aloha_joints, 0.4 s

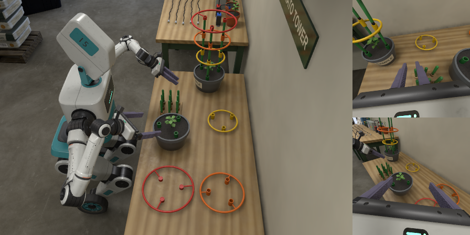R joints 15 76 37 138 -71 77 17, 368 -228 343, 65 56 -52, 63 -78 -4, 128. L joints 68 70 -52 139 -124 83 60, 485 254 198, 74 -6 -67, -7 -100 1, 30. Torso joints 115. Base. Camera 507 -1111 1333, -1 68 -73, 100 1 -1
[1.179, 1.218, -0.912, 2.423, -2.167, 1.441, 1.053, 0.23, 0.257, 1.334, 0.654, 2.414, -1.240, 1.336, 0.303, 1.00, 0.115, 0.000, 0.000, 0.000]

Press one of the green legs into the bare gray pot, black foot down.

[1.157, 1.123, -0.991, 2.378, -2.263, 1.450, 1.069, 0.23, 0.258, 1.337, 0.653, 2.411, -1.237, 1.334, 0.302, 1.00, 0.114, 0.000, 0.000, 0.000]
